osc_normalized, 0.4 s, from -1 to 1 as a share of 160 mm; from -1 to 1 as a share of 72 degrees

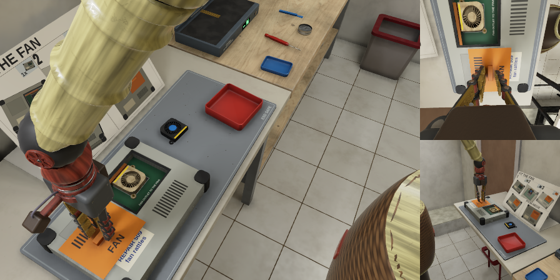R 603 244 81, 1 0 -100, -100 -7 -1, 24. Camera 287 381 707, 32 -54 -78, -84 -54 3

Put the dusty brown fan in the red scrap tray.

[0.097, -0.256, 0.081, 0.000, -0.001, 0.330, 0.01]
